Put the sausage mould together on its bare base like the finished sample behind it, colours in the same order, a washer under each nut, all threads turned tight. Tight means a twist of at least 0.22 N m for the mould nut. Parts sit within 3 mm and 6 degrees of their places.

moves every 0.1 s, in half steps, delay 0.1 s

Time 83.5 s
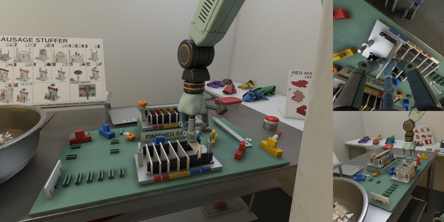C520 R520568366503600500404503473002t500488647i506504646m493503646e543440312

R500512500
R500512500
R500510500
R500510500
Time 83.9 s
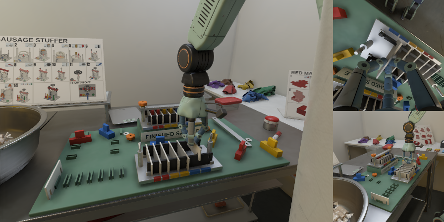C520 R520571366503600500404503473002t500488647i506504646m493503646e542441314

R501510498
R501510498
R500500500
hold
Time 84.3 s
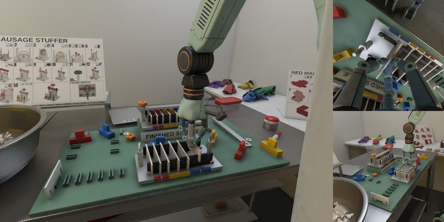C520 R520572366503600501404503473002t500488647i506504646m494503646e542442315

Rt499509496i495493496m505494496
hold
hold
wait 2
R500498500
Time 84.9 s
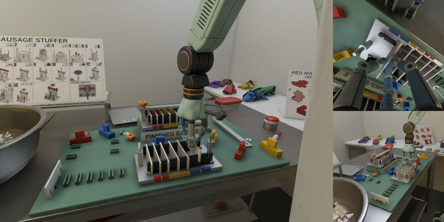C520 R520572366503600501404503473002t500488647i506504646m494503646e542442315

R501500498
R501504498
R500508500
R500510500
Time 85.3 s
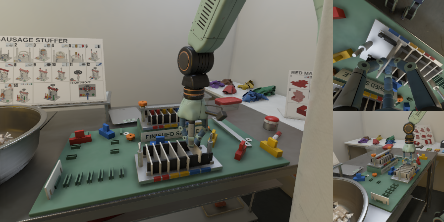C520 R520572365503600501404503473002t500488647i506504646m494503646e542442315

R500510500
R500510500
R500510500
R500508500
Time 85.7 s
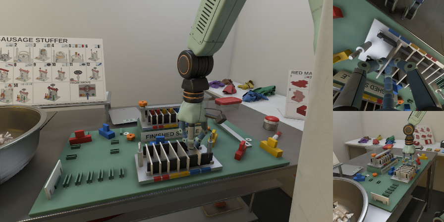C520 R520574365503600500404503473002t500488647i506504646m494503646e541442316

R500508500
R500508500
R499508502
hold
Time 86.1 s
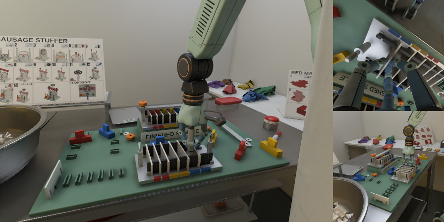C520 R520576365503600500404503473002t500488647i506504646m494503646e541443318

R500502500
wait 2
Rt499506497i497495497m503496498
Rt500501499i499499499m501499499
Rt500498500i501501500m499501500
Rt500497500i503502500m497502500
Rt500494500i507504500m493504500
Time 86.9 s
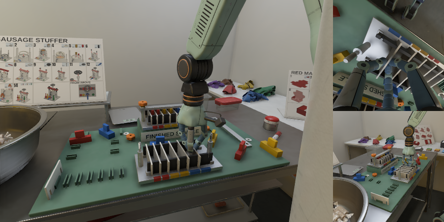C520 R520577365503600501404503473004t500487647i507504646m493504646e540443318

Ri508504500m492504500
Rt500498500i506503501
hold
R498492499
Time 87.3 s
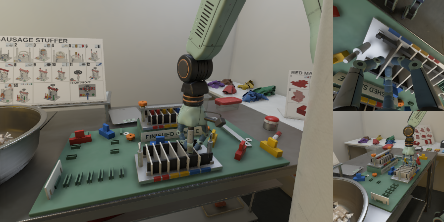C520 R520577366503600501404503473018t500481647i514508646m486508646e540443318

R496466499
R485446496
R459438487
R430444481
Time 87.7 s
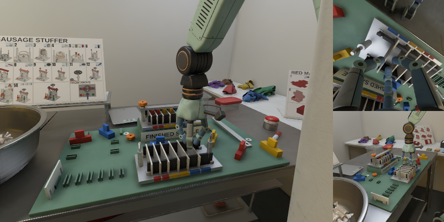C520 R518570365503600501404503473020t500482647i515509647m485509646e542441313

R411458476500502500500
R404474475
R401484473
R399490472500500503500
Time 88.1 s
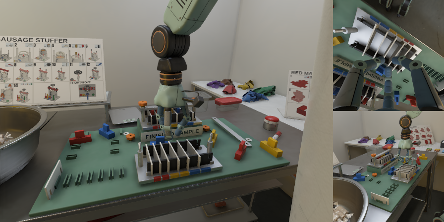C520 R500560360503600501404504474020t500482647i515509647m484509646e540440308

R398492473
R399496472
R401498473497502503500
R398500473
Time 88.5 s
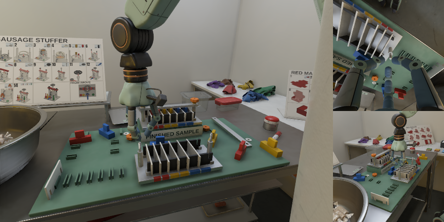C520 R478558354503600501404503474020t500482647i515509647m484509646e531443310

R398504473499500504500
R398506473
R399508472
R399514472
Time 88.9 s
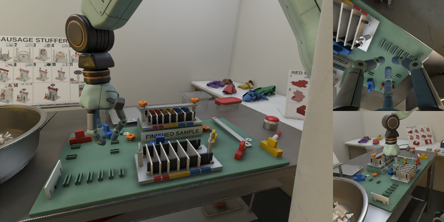C520 R455559347502600501403502474020t500482647i515509647m484509646e519448312

R402520474500502503500
R404528475
R412542477
R430554481500500503500
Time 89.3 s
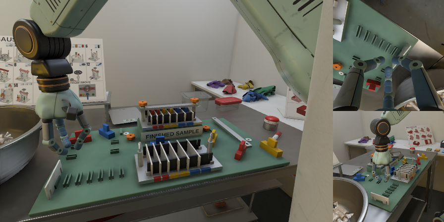C520 R433563341501600501403501475020t500482647i515509647m484509646e504457313

R458554489
R483544496
R496524499
hold
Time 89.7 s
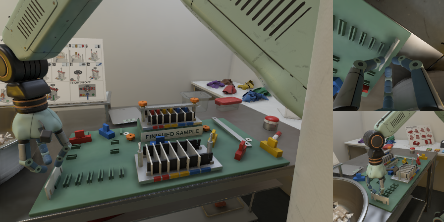C520 R423574338500600501403501475020t500482647i515509647m484509646e494466313

hold
hold
hold
R502510501
R501522498
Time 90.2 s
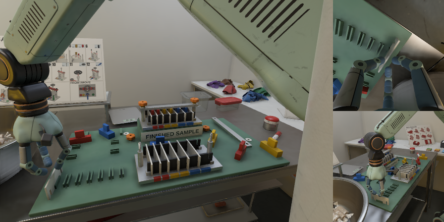C520 R423575338500600501403500475020t500482647i515509647m484509646e494467313

R500526500
R500522500
R500514500
hold
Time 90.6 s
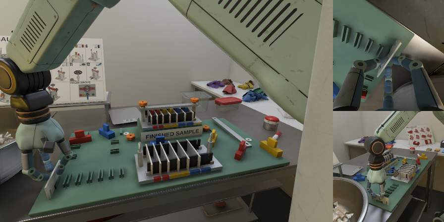C520 R423580338500600501403500475020t500482647i515509647m484509646e492469314

hold
hold
Rt500506500i496497500m504498500
hold
Rt500506500i495497500
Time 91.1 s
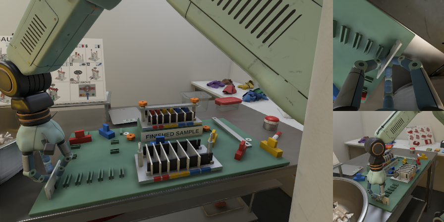C520 R423581338500600501403500475015t500485647i514508647m486508646e492469314

Rt500506500i495498500m504498500
Rt500504499i495497499m504498500
Rt500500499i500500499m504497500
Rm505497500
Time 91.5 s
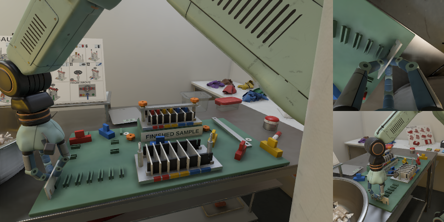C520 R423580338500600501403500475007t500489648i510506647m490507647e492469314

Rm505496499
Rt500503498i498498499m502498498
Rt500507497i493496497m505496496
Rt500510496i490494495m508494494
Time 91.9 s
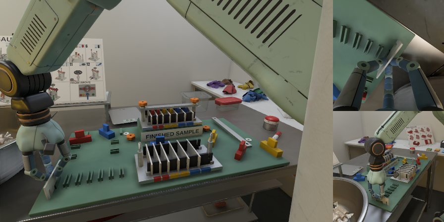C520 R423581338500600501403500475006t500488647i510506646m493505647e492469314

hold
R502484501i494495496
R502456501
R513428503500510500500i495494497
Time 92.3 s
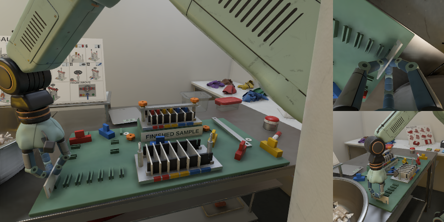C520 R423578338500600501403500475002t500490647i507505645m493505646e492468314

R531410507500526500500
R551410513499544502500
R570428519499558502500m506493495
R582448523500568500500
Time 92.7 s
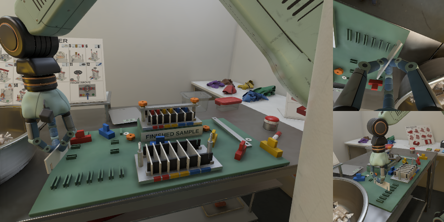C520 R431559340499600501400499499002t500489647i507505646m493505646e503458312

R585468523498570499500
R583482522498570499500
R585492523500570497500
R583496524501570498500
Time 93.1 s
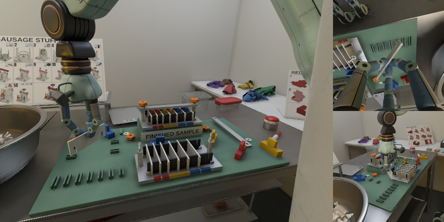C520 R450553346499600500414499551002t500489647i507505645m493505646e517448311

R582498523500570500500i496493496
R583500522500570500500
R583500522500570500500m505493496
R582500523500570500500i493495496m508495495
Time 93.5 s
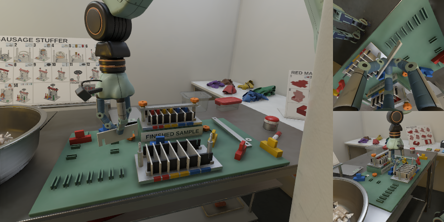C520 R468553351499600501452499588002t500489647i507504645m493504646e529443309

R583500522498570499500
R583500522500570497500
R585500523501570498500
R583500524500570500500
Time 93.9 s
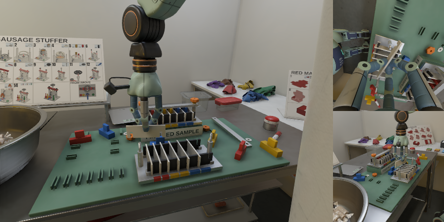C520 R487553356499600500504500600002t500489647i506505645m494505646e538440306

R582500523500570500500
R583502522501570498500
R583504522500570497500
R580508522498570499500
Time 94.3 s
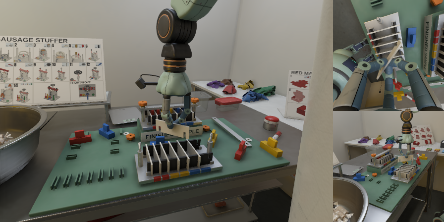C520 R506553361499600501555500583002t500489647i506505645m494505646e545438303

R582512523500570500500
R580520522501568498500
R577534519501564498500
R559542517501550498500
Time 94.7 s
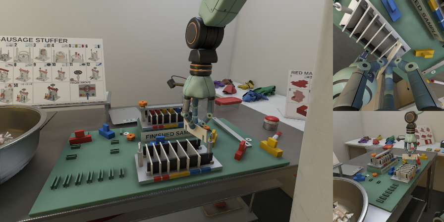C520 R524556366499600501590501544002t500489647i506505645m494505646e548437303

R534546509500530497500
R512536505501512498500
R504518501
hold
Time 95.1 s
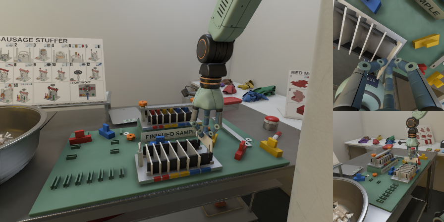C520 R530565368499600501597500525002t500489647i506505645m494505646e547439309

hold
hold
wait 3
R500502500499500502500
R500504500498500509500
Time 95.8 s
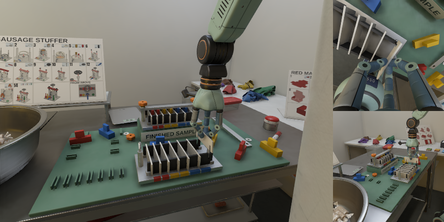C520 R531565368500600501597500526002t500489647i506505645m494505646e547439309

R500504500498500512500
R500504500500500513500
R500506500500500510500
R500508500
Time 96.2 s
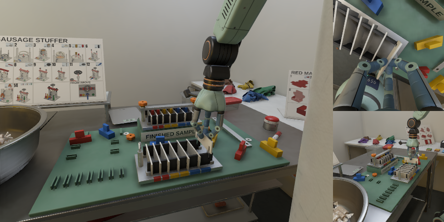C520 R530566368492600500596507526002t500489647i506505645m494505646e548439310

R500510500
R500510500
R500510500
R501510498
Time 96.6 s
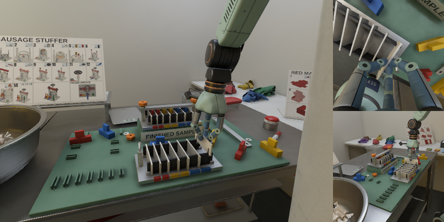C520 R530568368490600500596509525002t500489647i506505645m494505646e548440311

R500510500
R500510500
R500510500
R500510500
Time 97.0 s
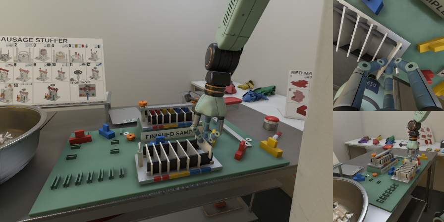C520 R530570368490600500596509525002t500489647i506505645m494505646e548440313

R500512500
R500512500
R500510500
R500510500
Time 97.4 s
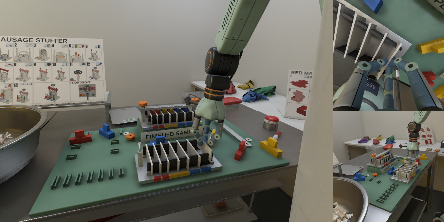C520 R531573368490600500596509525002t500489647i506505645m494505646e547441315

R500510500
R500510500
R500510500
R500510500
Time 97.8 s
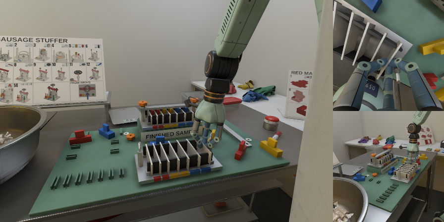C520 R531575368490600500596509525002t500489647i506505645m494505646e547442317

R498508499
hold
hold
R500500500
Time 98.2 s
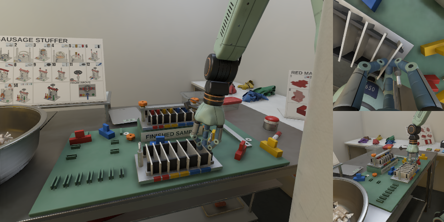C520 R531577368490600500596509525002t500490647i506505645m494505646e546443318

hold
Rt500505496i496496496m505495496
Rt500496499i505501499m496501499
R500498500t500486500i515507501m485507501
Rt500483501i517509502m482509502
R499498502i515508502m485508502
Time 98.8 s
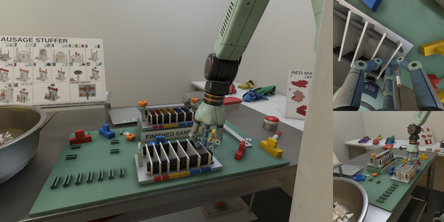C520 R531576368490600500596509525019t500481646i515509645m486509646e546442318

R500496500t500494500i507504501m492504500
R500480500m497501500
R500456500
R509436502497498497500
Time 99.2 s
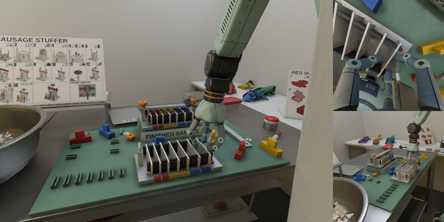C520 R530573368490600500596509526041t500472647i524514647m475514647e547442317

R526422506495498493500
R552436512491496485500
R581468517486492476500
R598494523481490469500
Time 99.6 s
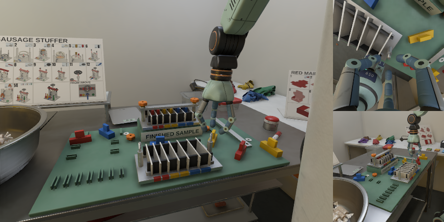C520 R539559369498600495596503528041t500472647i524514647m475514647e550438307

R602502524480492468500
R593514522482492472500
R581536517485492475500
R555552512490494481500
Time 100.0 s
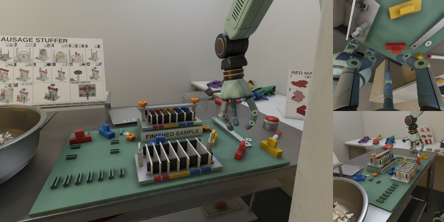C520 R561561374519596482593488535041t500472647i524514647m475514647e550442317

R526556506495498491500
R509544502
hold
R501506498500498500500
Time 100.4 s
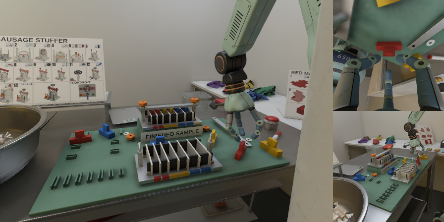C520 R566570375526594479592483536041t500472647i524514647m475514647e551447328

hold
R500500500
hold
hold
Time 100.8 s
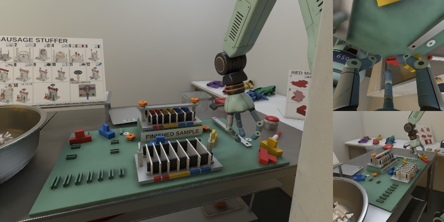C520 R567571375526594479591483537041t500472647i524514647m475514647e551447328

hold
R516492503499486504500
R536484506500470510500
R556484510501454514500
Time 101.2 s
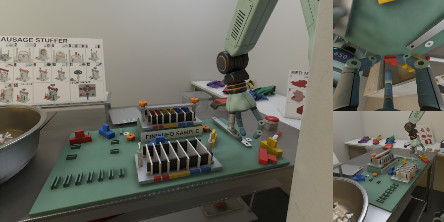C520 R569569375525595480589486544041t500472647i524514647m475514647e551447328

R570490513503442518500
R575496512504436517500
R577500514504434514500
R574504514505434512500
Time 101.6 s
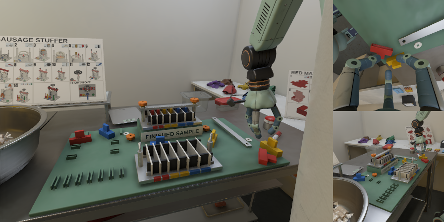C520 R584568378519598493563494577041t500472647i524514647m475514647e557444323

R570508513505440509500
R552514509505454504500
R533518507503468503500
R516514503502484501500
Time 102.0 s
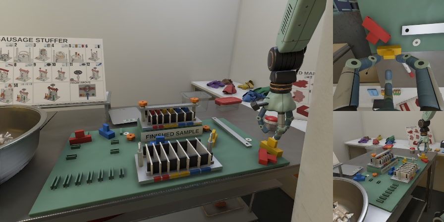C520 R598570381514599503529493596041t500472647i524514647m475514647e563445324

hold
hold
hold
hold
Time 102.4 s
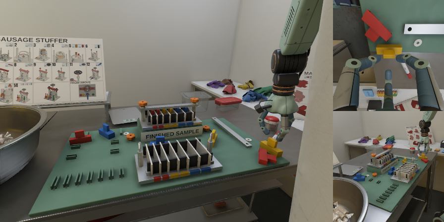C520 R599571381513599504524493597041t500472647i524514647m475514647e565445325

R503510503
R506522505
R507526504
R506524502
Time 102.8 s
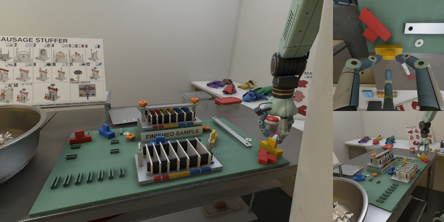C520 R600574382513599504524493597041t500472647i524514647m475514647e565446327

R502514501
hold
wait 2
Rt500501499i498499499m502499499
Rt500505499i494496498m507496498
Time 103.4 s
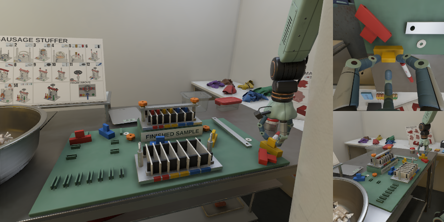C520 R600577382513599504524493597041t500472647i524514647m475514647e567448329

Rt500501500i499499500m502499500
Rt500503500i496497499m504498499
Rt500504499i495496498m504498499
Rt500506499i493495498m505497498
